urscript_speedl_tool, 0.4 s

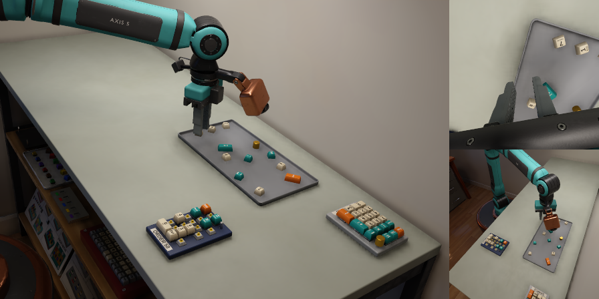R -9 588 1099, 0 100 -1, 44 1 90, 26. Camera 658, 4 51 86, 100 -8 0

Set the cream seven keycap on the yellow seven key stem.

speedl(in_tool([0.056, 0.107, 0.053, 0.00, -0.01, -0.19]), a=5)
rq_move(195)
